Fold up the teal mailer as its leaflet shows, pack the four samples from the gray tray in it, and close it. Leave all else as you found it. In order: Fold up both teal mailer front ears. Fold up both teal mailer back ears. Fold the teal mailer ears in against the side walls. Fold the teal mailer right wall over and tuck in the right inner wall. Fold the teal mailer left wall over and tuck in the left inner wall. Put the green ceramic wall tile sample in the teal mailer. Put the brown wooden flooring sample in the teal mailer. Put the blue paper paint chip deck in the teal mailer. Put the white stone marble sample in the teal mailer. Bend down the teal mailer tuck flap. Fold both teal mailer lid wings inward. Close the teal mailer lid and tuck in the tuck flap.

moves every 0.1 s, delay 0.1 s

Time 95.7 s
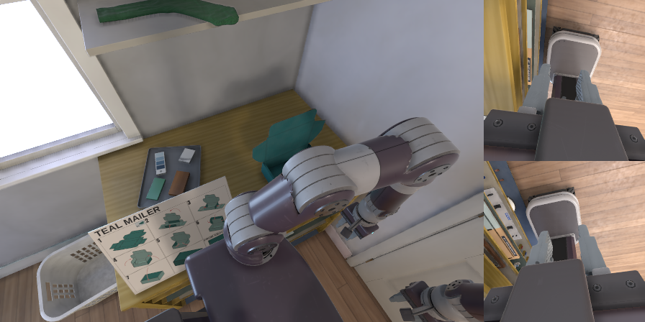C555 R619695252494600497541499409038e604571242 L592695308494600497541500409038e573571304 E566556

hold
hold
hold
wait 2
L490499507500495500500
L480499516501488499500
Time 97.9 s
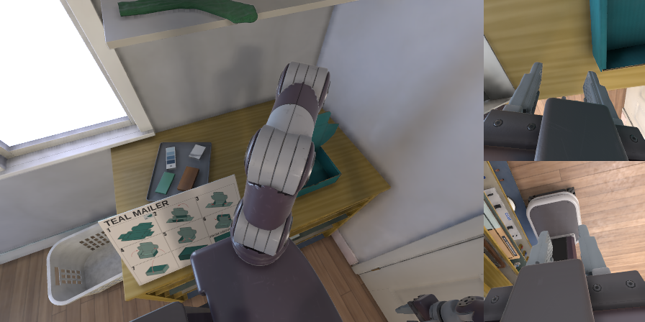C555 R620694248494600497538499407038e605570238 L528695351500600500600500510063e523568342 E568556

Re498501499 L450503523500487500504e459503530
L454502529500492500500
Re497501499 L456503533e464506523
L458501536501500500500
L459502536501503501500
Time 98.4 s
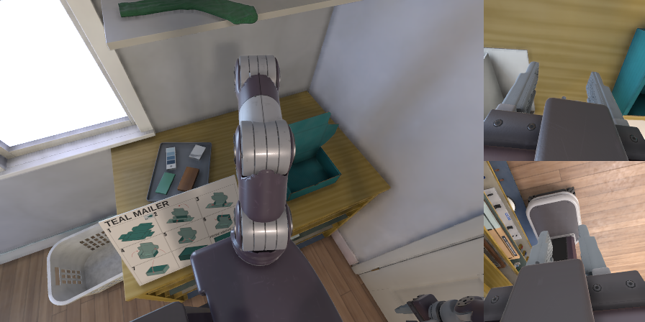C555 R620695247494600497538499407038e605571238 L506697364501600499597500526067e507571351 E568556

L458502531501505501500
L456502525501506501500
L454503515501506501500
L451503508500507501500
L449504500500508501500
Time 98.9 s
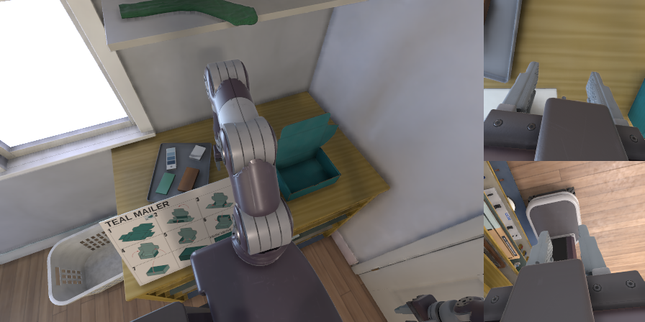C555 R620695247494600497538499407038e605572237 L484699378501600500598499519067e491577354 E568556

L447504494500509501500
L446505488500509501500
L445505485501509501500
L444506484501509501500
L444506483500510501500
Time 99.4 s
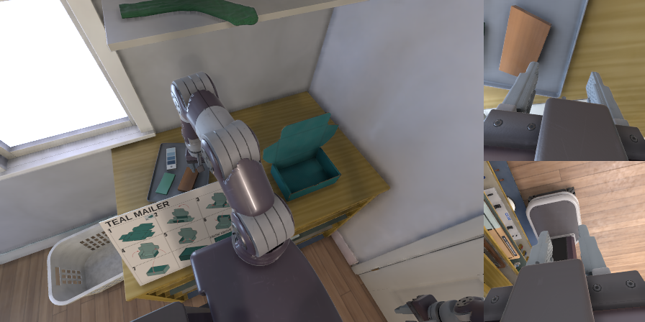C555 R620695247494600497538499407038e605572237 L457702375501600500600499504067e474582349 E568556

L444506483500510501500
L444505483500510501500
L445505483500509501500
L448505484500509501500
L457504487500507501500
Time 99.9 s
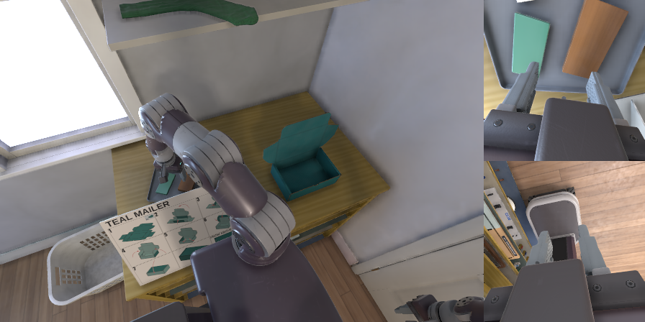C555 R620695247494600497538499407038e606572238 L429706366501600501599499487067e457590340 E568556

L468503490500505501500
L482501495500503501500
hold
hold
hold
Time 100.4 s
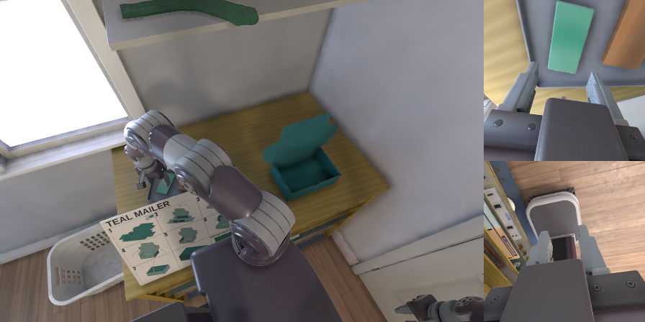C555 R620695247494600497538499407038e606572238 L415707362501600501598500479067e451596335 E568556

hold
hold
L502499499
hold
hold
hold
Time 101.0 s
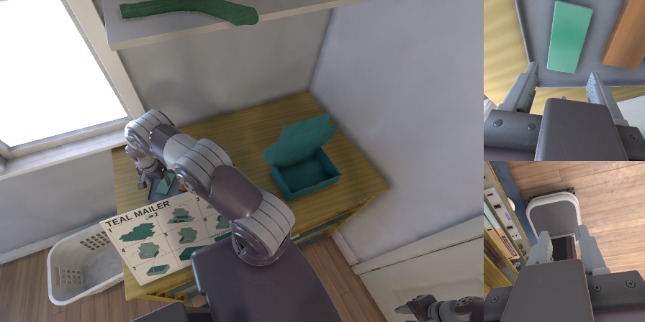C555 R620695247494600497538499407038e606572238 L415707362500600500598500479067e451596335 E568556

L502508505
L502517510500501500500
L503524512
L502525511
L502523507
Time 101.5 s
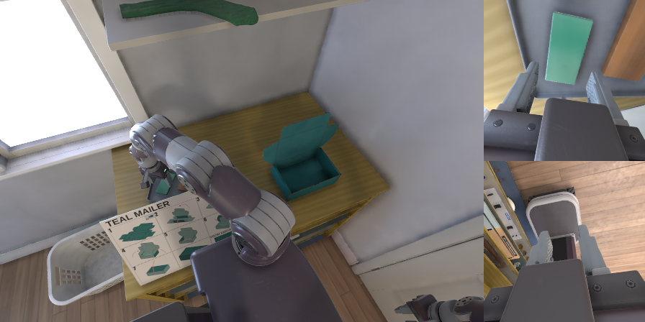C555 R620695247494600497538499407038e606572238 L416715366501600500598499478067e452606338 E568556

L501519502
L500512499
L500505499
L500501499
hold
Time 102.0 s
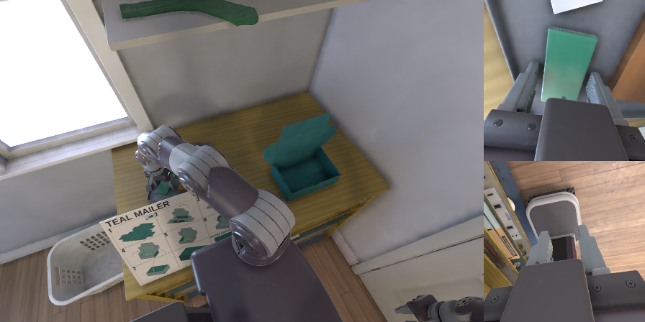C555 R620695247494600497538499407038e606572238 L416723367500600500598500479067e452612338 E568556

hold
L501499499500500500487
hold
hold
hold
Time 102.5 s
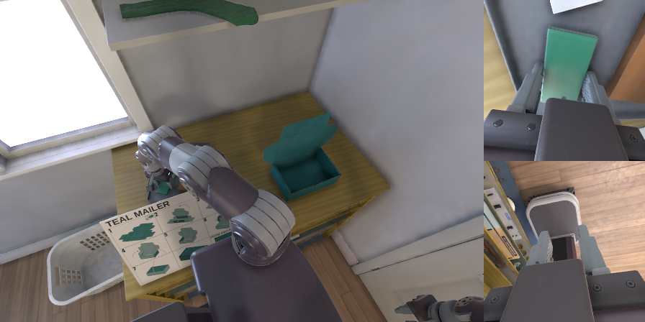C555 R620695247494600497538499407038e606572238 L416723367500600500598500479054e452612338 E568556

L500499500500500500484
hold
L500497499
L500491499
L500484499500500500490
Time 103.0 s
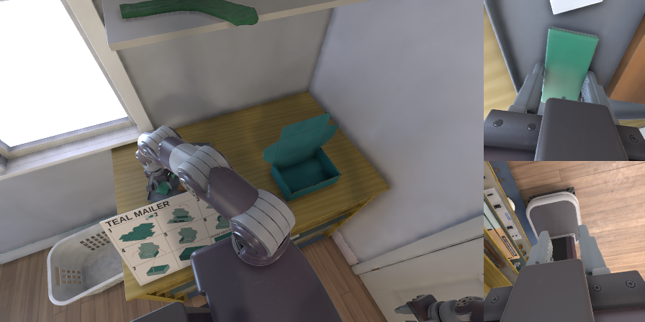C555 R620695247494600497538499407038e606572238 L416722367500600500598500479052e452611338 E568556

L501481499500500500490
L501481499500500500490
L501487499
hold
hold
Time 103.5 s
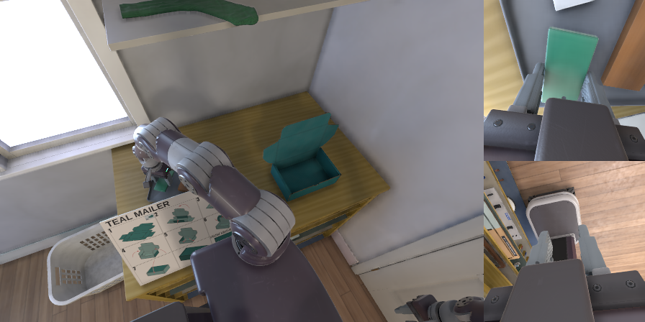C555 R620695247494600497538499407038e606572238 L416715367500600500598500479052e452605338 E568556

L500499500
hold
hold
hold
L501487499
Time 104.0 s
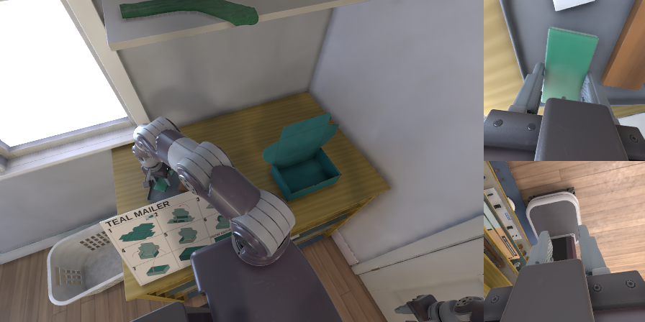C555 R620695247494600497538499407038e606572238 L416715367500600500598500479052e452605338 E568556

L505477500
L520476504500497500500
L537482507500494500500
L549487509500492500500
L554490511500491499500
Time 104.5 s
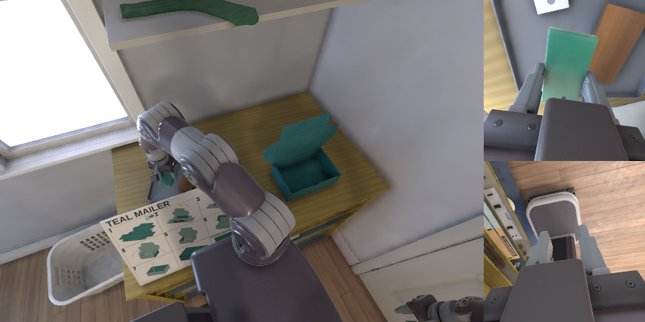C555 R620695247494600497538499407038e606572238 L429706370499600500599501486052e459591342 E568556

L555492511500491499500
L556493511500490499500
L556493510500490499500
L556492511500491499500
L555492510500491499500
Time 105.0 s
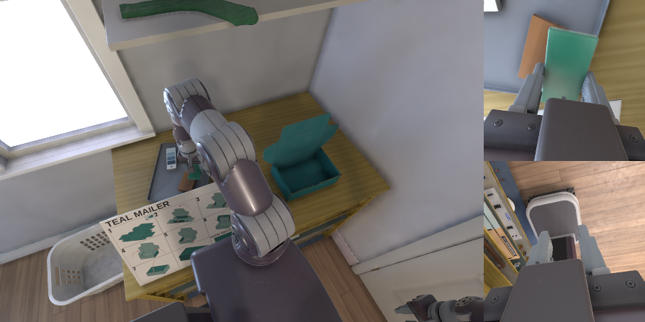C555 R620695247494600497538499407038e605572238 L455703376499600500600501501052e471584348 E568556

L554492509500491499500
L552493505500491499500
L550494499500492499500
L548494491500492499500
L545494485500492499500
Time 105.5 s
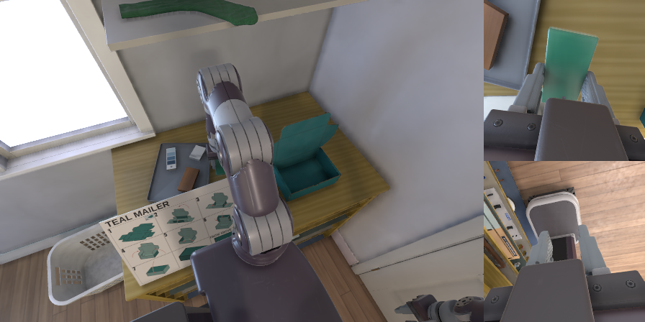C555 R620695247494600497538499407038e605572237 L484699378499600500598501518052e492577353 E568556

L542495478500492499500
L540496471500492499500
L537497465500493499500
L535497461500494499500e526493488
Re498501499 L535498464500494500500e527496484
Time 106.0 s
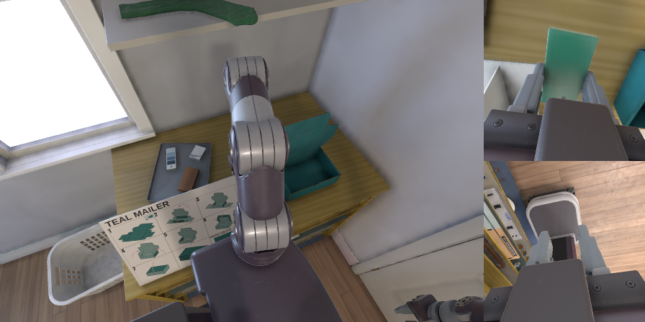C555 R620695247494600497538499407038e605572237 L503698366500600500595500530052e503572352 E568556

Re500500500 L536498470499494500500e530497484
L539497481499496500500
Re502500501 L542497492500497500500e535499491
L544498505500498500500e535500492
L546497515e535503493
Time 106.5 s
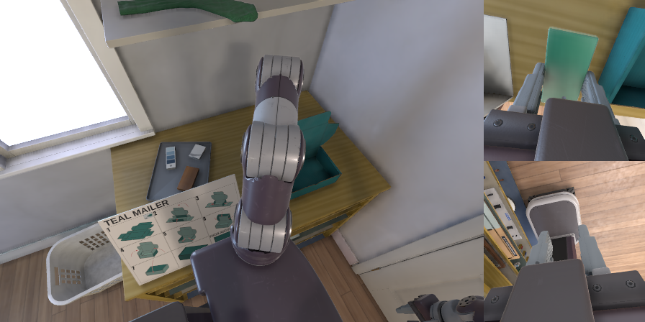C555 R620693248494600497538499407038e605570238 L523695356500600500593500538052e519568347 E568556

L548497522e533505496
Re501500500 L549497525e531507499
L550498526
L549499525
L541507522
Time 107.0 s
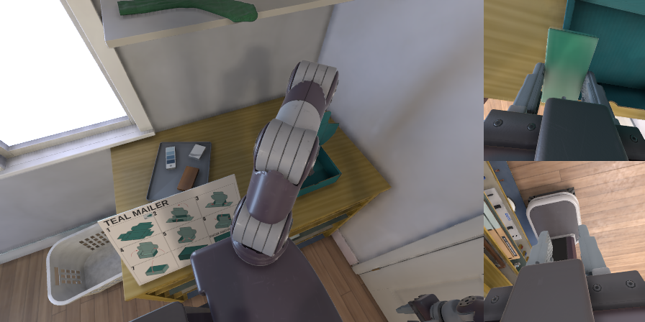C555 R620693248494600497538499407038e605569238 L547695368499600500593501538052e536571345 E568556

L530516517
L517530511
L506541506
L500544503
L499539502
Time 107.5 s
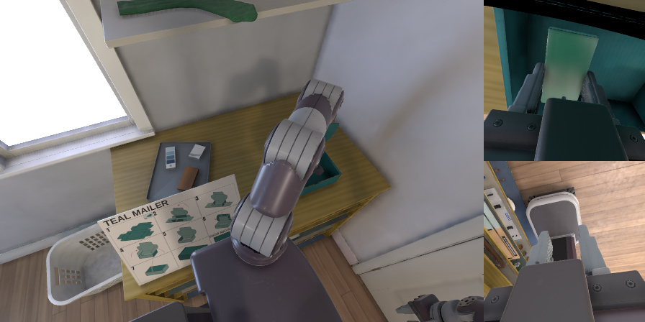C555 R620693247494600497538499407038e605569238 L558711375499600499593501538052e545589351 E568556

L499529501
L499520500
L499509499
hold
hold
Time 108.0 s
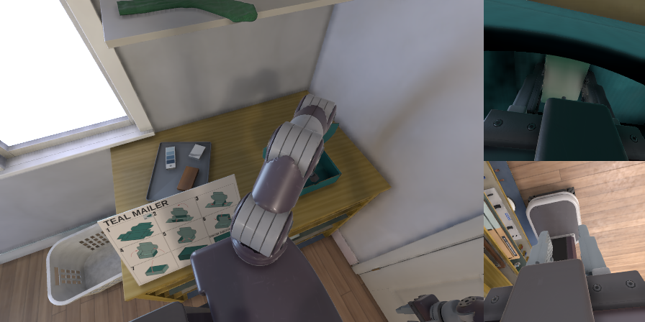C555 R620693247494600497538499407038e605569238 L558721375500600500593500538052e546598353 E568556

L500499499500500500510
L500499499500500500508
hold
L499499499
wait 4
L499498498
hold
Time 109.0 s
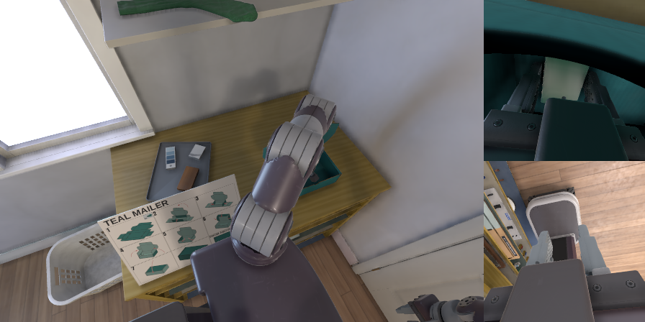C555 R620693247494600497538499407038e605570238 L558721376500600500593500538060e546598353 E568556

hold
hold
L499488499
L499475499
L499461499
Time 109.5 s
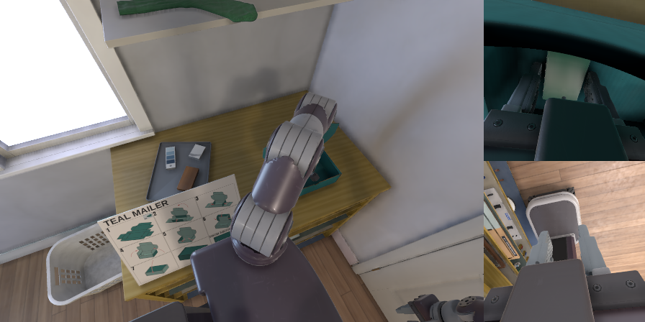C555 R620693247494600497538499407038e605570237 L557718375500600500593500538060e546596352 E568556

L499453498
L495452496
L489458493
L476473486
L463487479499500500505
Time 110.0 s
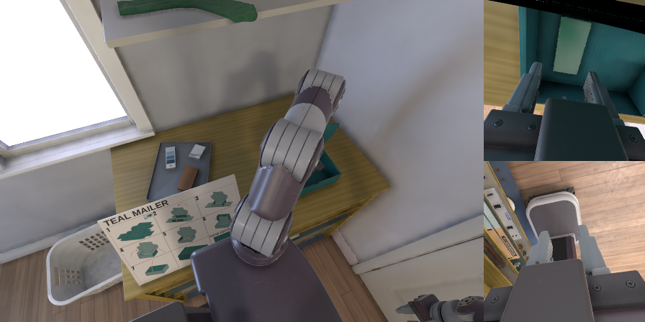C555 R620693247494600497538499407038e605570238 L554696374500600501593500538060e542577347 E568556

L454496474
L451499473500500500506
L451500474500500501500
L452501476500500501504
L453501482
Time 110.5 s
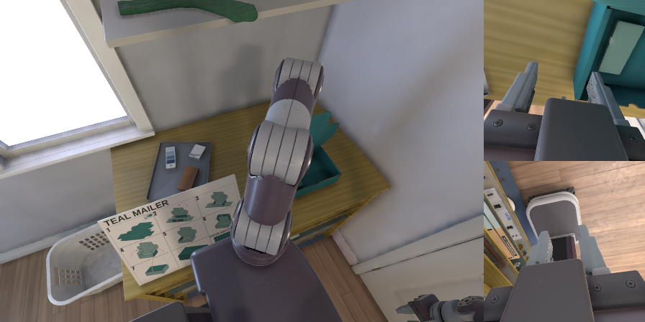C555 R620693248494600497538499407038e605570238 L529695360500600501593499538073e525569345 E568556

Re501500500 L454501490500501501503e466500498
L456501500499503500500e465502498
L458500509499504500500
L460500519500505500500
L461501527500505501500
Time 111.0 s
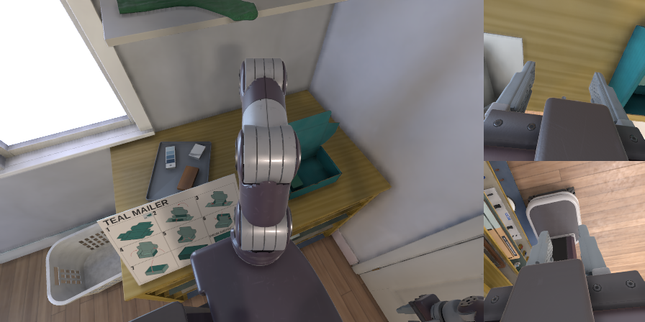C555 R620693248494600497538499407038e605569238 L509695360501600500594499534076e511569345 E568556

L462502531500506501500
L462502532501507501503
L461502528501508501500
L458503521500509501500
L456505512500510501500
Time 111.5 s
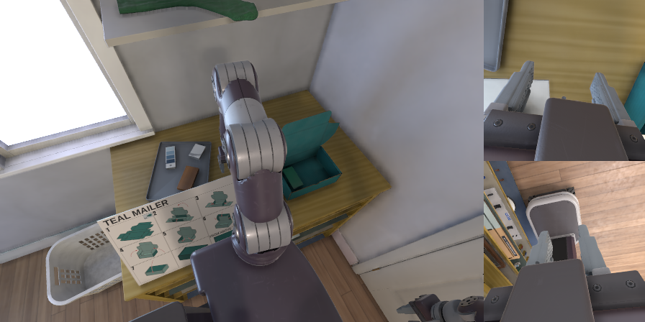C555 R620693247494600497538499407038e605569237 L490696375501600500598499522079e498573349 E568556

L453506505501510501500
L452507498501511501500
L450507491500512501500
L448508485500513501500
L448509483500513501500
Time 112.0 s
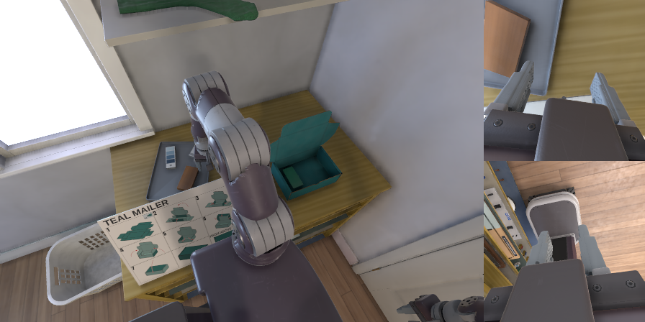C555 R620693247494600497538499407038e605569237 L466700375501600500600499502079e482579348 E568556

L448509482500512501500
L451508482500512501500
L459507485500510501500
L470505489500507501500
L483503493500504501500
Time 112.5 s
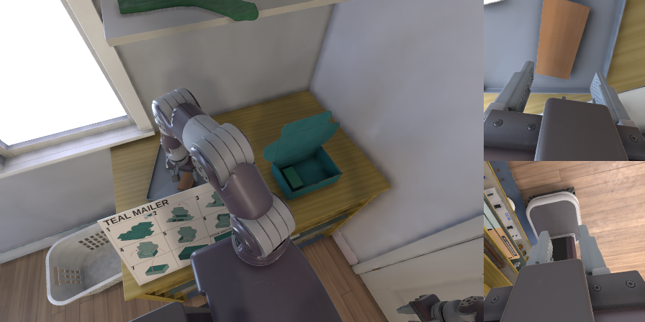C555 R620693247494600497538499407038e606569238 L442704367501600500598499482079e467586341 E568556

hold
hold
hold
hold
hold
L501499500
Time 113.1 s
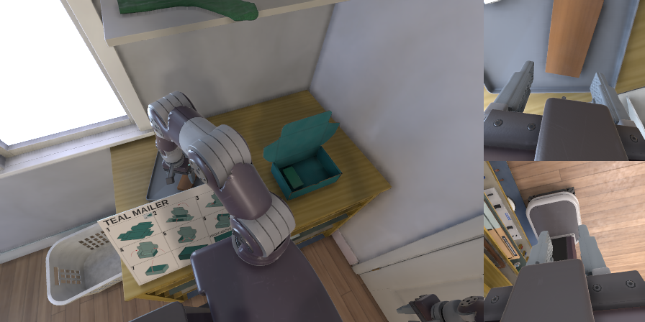C555 R620693247494600497538499407038e605569238 L440705366500600500598500479079e464587340 E568556

hold
hold
hold
L502508505
L504517512
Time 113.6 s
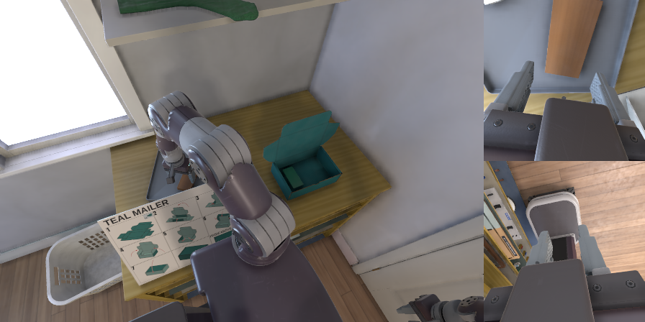C555 R620693247494600497538499407038e605569238 L440705366500600500598500479079e464587340 E568556

L505523515
L504524514
L502523508501501500500
L501519502
L500512499
